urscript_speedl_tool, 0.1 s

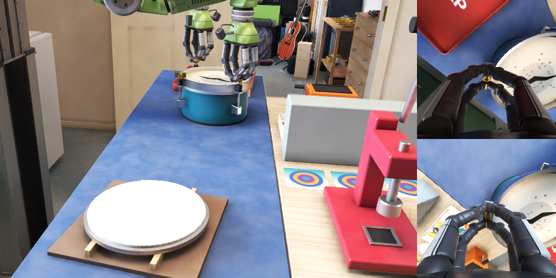R 96 305 1144, 0 100 0, -69 0 72, 0, tips 18 -5 145, 18 4 145, -18 6 145, -18 -6 146. L -22 306 1363, 0 100 0, 68 0 -74, 0, tips 18 5 145, 18 -4 145, -18 -6 147, -18 7 147. Base. Camera 459, 2 40 92, 100 -4 0

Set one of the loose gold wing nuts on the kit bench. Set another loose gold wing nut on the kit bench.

speedl(in_tool([-0.001, -0.008, -0.019, 0.00, 0.00, 0.00]), a=5) # right
rq_move(255) # right
set_thumb([0.000, 0.000, 0.000]) # right
set_index([0.000, 0.000, 0.000]) # right
set_middle([0.000, 0.001, 0.010]) # right
set_ring([0.000, 0.000, 0.000]) # right
speedl(in_tool([0.002, -0.001, -0.023, 0.00, 0.00, 0.00]), a=5) # left
rq_move(255) # left
set_thumb([0.000, 0.000, 0.000]) # left
set_index([0.000, 0.000, 0.000]) # left
set_middle([0.000, 0.000, 0.000]) # left
set_ring([0.000, 0.000, 0.000]) # left
set_base([0.000, 0.000, 0.00])
